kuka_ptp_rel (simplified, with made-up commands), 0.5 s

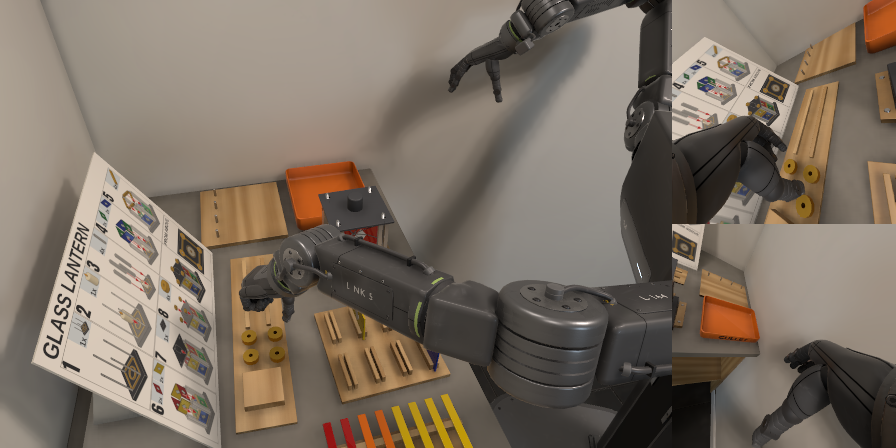R joints 11 125 13 131 98 -67 67, 400 -308 251, 0 0 -100, 95 -32 0, 81, tips 13 -10 103, 18 89 104, 3 90 105, -11 90 102, -24 88 86. L joints 106 35 -119 72 97 -41 19, 679 201 80, 0 0 -100, -95 31 0, 27, tips 12 -12 105, 13 -68 106, 5 -36 68, -8 -33 58, -18 -32 51. Torso joints 655. Base. Camera 450 691 695, 19 -75 -64, -97 -23 -1

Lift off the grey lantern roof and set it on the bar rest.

L: GRIP(80.6)
L: SET_thumb({thumb_x 0.9, thumb_y 15.9, thumb_z -2.1})
L: SET_index({index_x 3.3, index_y -13.4, index_z -1.6})
L: SET_middle({middle_x -1.6, middle_y -51.8, middle_z 25.5})
L: SET_ring({ring_x -1.6, ring_y -54.3, ring_z 38.6})
L: SET_little({little_x -6.7, little_y -52.6, little_z 34.3})
